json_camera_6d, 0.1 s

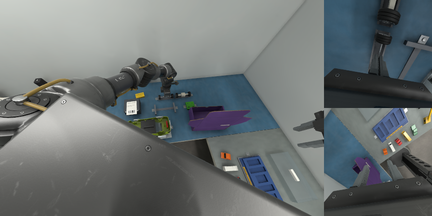R 510 105 397, 0 48 88, -30 83 -46, 52. L 34 -101 937, 0 48 87, 13 87 -48, 2. Base. Camera 1618, 0 -49 -87
{"right": {"position": [0.510, 0.105, 0.397], "rotation": [0.953, 0.267, -0.145, -0.304, 0.833, -0.462], "gripper": 0.052}, "left": {"position": [0.034, -0.101, 0.937], "rotation": [0.992, -0.109, 0.061, 0.125, 0.868, -0.481], "gripper": 0.002}, "base": [0.000, 0.000, 0.000]}

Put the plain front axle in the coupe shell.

{"right": {"position": [0.509, 0.105, 0.397], "rotation": [0.953, 0.267, -0.145, -0.304, 0.833, -0.462], "gripper": 0.052}, "left": {"position": [0.035, -0.110, 0.909], "rotation": [0.989, -0.128, 0.072, 0.147, 0.865, -0.479], "gripper": 0.000}, "base": [0.000, 0.000, 0.000]}
